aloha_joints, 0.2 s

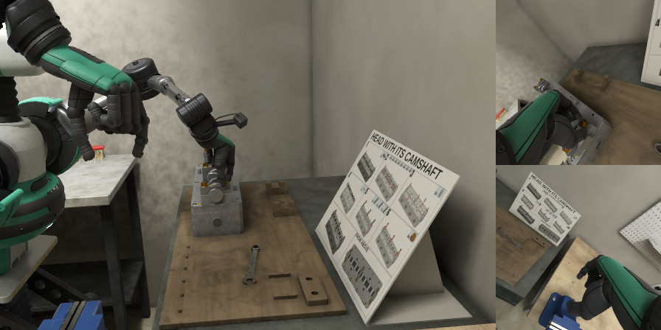R joints 116 88 -51 121 -81 106 -147, 348 -347 1214, 0 0 -100, 100 1 0, 30, tips 15 16 125, 15 78 126, 6 44 74, -10 40 66, -22 39 59. L joints 128 36 -112 110 82 -106 132, 491 177 1009, 2 3 -100, -40 -91 -4, 8, tips 15 -30 124, 15 -63 125, 6 -44 73, -10 -41 65, -21 -40 59. Torso joints 222. Base. Camera 492 -945 1341, 5 97 -26, 100 -6 -5
[2.238, 0.621, -1.959, 1.912, 1.439, -1.845, 2.308, 0.09, 0.015, -0.030, 0.124, 0.015, -0.063, 0.125, 0.006, -0.044, 0.073, -0.010, -0.041, 0.065, -0.021, -0.040, 0.059, 2.017, 1.531, -0.894, 2.104, -1.412, 1.857, -2.559, 0.32, 0.015, 0.016, 0.125, 0.015, 0.078, 0.126, 0.006, 0.044, 0.074, -0.010, 0.040, 0.066, -0.022, 0.039, 0.059, 0.222, 0.000, 0.000, 0.000]

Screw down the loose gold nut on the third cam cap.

[2.279, 0.550, -2.021, 1.838, 1.546, -1.871, 2.413, 0.09, 0.015, -0.030, 0.124, 0.015, -0.062, 0.125, 0.006, -0.044, 0.074, -0.010, -0.040, 0.066, -0.021, -0.039, 0.060, 2.019, 1.528, -0.893, 2.106, -1.410, 1.860, -2.554, 0.32, 0.015, 0.016, 0.125, 0.015, 0.078, 0.126, 0.006, 0.044, 0.074, -0.010, 0.040, 0.066, -0.021, 0.039, 0.060, 0.222, 0.000, 0.000, 0.000]
